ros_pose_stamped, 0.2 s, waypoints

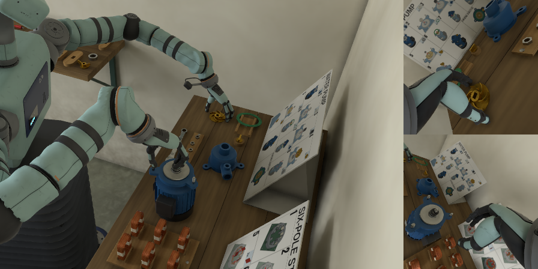R 483 -230 266, 0 0 -100, 99 14 0, 36, tips 12 15 105, 20 64 105, 6 63 105. L 624 276 14, 0 1 -100, -88 48 0, 74, tips 12 4 104, 20 -83 105, 6 -82 105. Base. Camera 536 -872 938, 2 74 -67, 100 4 8
right_pose: {position: {x: 0.4827, y: -0.2303, z: 0.2663}, orientation: {x: 0.654, y: 0.756, z: 0.001, w: 0.002}}
right_gripper: {position: 0.0362}
right_thumb: {thumb_x: 0.0121, thumb_y: 0.0146, thumb_z: 0.1046}
right_index: {index_x: 0.0205, index_y: 0.0635, index_z: 0.1050}
right_middle: {middle_x: 0.0057, middle_y: 0.0634, middle_z: 0.1049}
left_pose: {position: {x: 0.6245, y: 0.2760, z: 0.0141}, orientation: {x: -0.511, y: 0.859, z: 0.003, w: 0.003}}
left_gripper: {position: 0.0744}
left_thumb: {thumb_x: 0.0125, thumb_y: 0.0044, thumb_z: 0.1042}
left_index: {index_x: 0.0198, index_y: -0.0829, index_z: 0.1054}
left_middle: {middle_x: 0.0056, middle_y: -0.0824, middle_z: 0.1052}
base: {forward: 0.0000, left: 0.0000, turn_left: 0.000}

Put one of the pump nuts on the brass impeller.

right_pose: {position: {x: 0.4826, y: -0.2303, z: 0.2664}, orientation: {x: 0.654, y: 0.756, z: 0.001, w: 0.002}}
right_gripper: {position: 0.0364}
right_thumb: {thumb_x: 0.0122, thumb_y: 0.0145, thumb_z: 0.1046}
right_middle: {middle_x: 0.0058, middle_y: 0.0633, middle_z: 0.1050}
left_pose: {position: {x: 0.6242, y: 0.2760, z: 0.0121}, orientation: {x: -0.512, y: 0.859, z: 0.003, w: 0.003}}
left_gripper: {position: 0.0731}
left_thumb: {thumb_x: 0.0125, thumb_y: 0.0024, thumb_z: 0.1042}
left_index: {index_x: 0.0197, index_y: -0.0814, index_z: 0.1054}
left_middle: {middle_x: 0.0056, middle_y: -0.0809, middle_z: 0.1052}
base: {forward: -0.0002, left: 0.0002, turn_left: 0.000}
